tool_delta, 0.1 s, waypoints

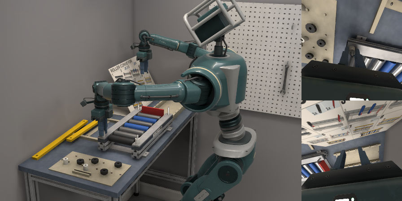R -33 566 2065, 0 100 1, 42 -1 91, 38. L -208 692 1483, 1 100 0, 41 0 91, 19. Base. Camera 1586, 0 34 94, 100 -1 0

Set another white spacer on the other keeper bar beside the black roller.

R500500499501500499500 L500500500500500501513 B500499500
